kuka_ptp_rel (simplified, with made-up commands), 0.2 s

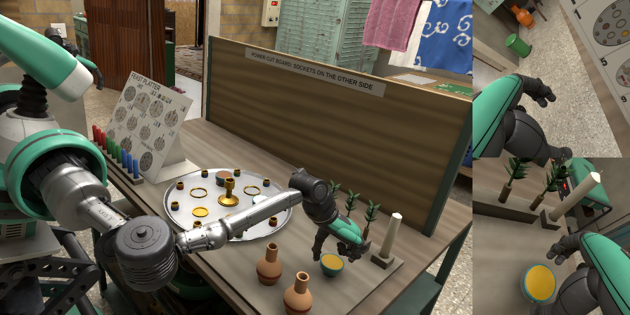R joints 48 86 -22 80 -111 67 -153, 545 -631 67, -1 1 -100, 84 -54 -1, 67, tips 15 6 124, 24 88 126, 6 88 125, -10 40 66, -22 40 59. L joints 91 113 -47 121 97 -79 23, 410 456 203, -1 0 -100, -98 -17 1, 67, tips 15 -6 125, 24 -88 126, 6 -88 125, -10 -40 66, -22 -39 60. Torso joints 154. Base. Camera -71 -927 620, 61 65 -45, 75 -66 7

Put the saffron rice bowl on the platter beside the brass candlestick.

R: PTP_REL {A1 -2.03, A2 0.86, A3 -0.78, A4 0.72, A5 0.50, A6 -2.62, A7 1.28}
R: GRIP(63.9)
R: SET_thumb({thumb_x 0.1, thumb_y 3.4, thumb_z -0.2})
R: SET_index({index_x 0.1, index_y -2.0, index_z 0.0})
R: SET_middle({middle_x 0.1, middle_y -3.0, middle_z 0.0})
L: GRIP(67.3)
